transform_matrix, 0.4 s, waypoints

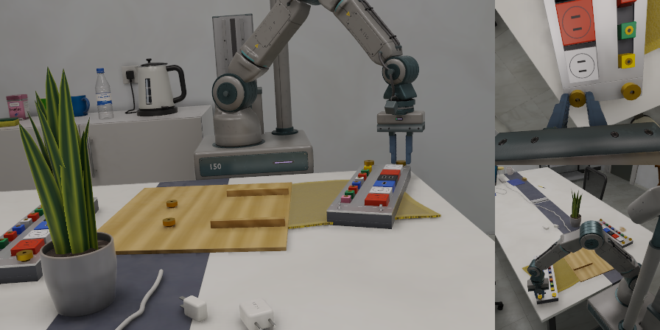R 338 428 53, 0 0 -100, -41 -91 0, 25. Base. Camera 1643 87 355, -97 -4 -22, -3 100 -7
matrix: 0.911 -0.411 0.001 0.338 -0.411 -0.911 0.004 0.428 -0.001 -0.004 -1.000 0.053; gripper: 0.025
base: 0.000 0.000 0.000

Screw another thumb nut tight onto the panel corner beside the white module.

matrix: 0.365 -0.931 0.003 0.338 -0.931 -0.365 0.002 0.428 -0.001 -0.003 -1.000 0.051; gripper: 0.035
